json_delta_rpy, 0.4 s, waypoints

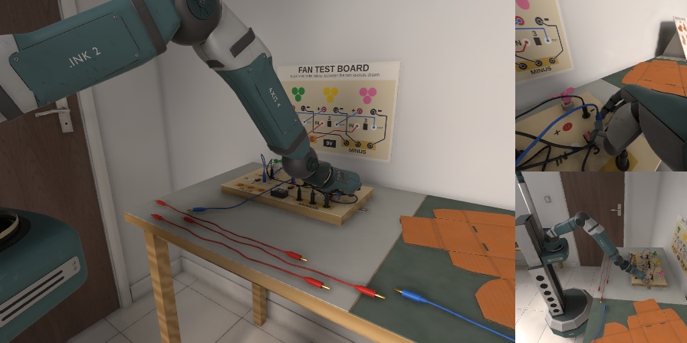R 683 -374 43, 69 16 -71, 23 -97 0, 0, tips 19 35 107, 19 56 109, 7 45 63. Base. Camera -124 -415 364, 90 30 -31, 31 -95 -3

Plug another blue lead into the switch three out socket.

{"arm": {"position": {"x": -1.0, "y": -0.3, "z": -1.1}, "rotation": {"roll": 0.3, "pitch": 0.2, "yaw": 0.1}, "grip": 0.01, "thumb": {"thumb_x": 1.2, "thumb_y": 16.2, "thumb_z": -8.5}, "index": {"index_x": 2.8, "index_y": -15.0, "index_z": -10.2}, "middle": {"middle_x": 0.0, "middle_y": 0.1, "middle_z": 0.0}}, "base": {"forward": 0.1, "left": 0.0, "turn_left": 0.0}}
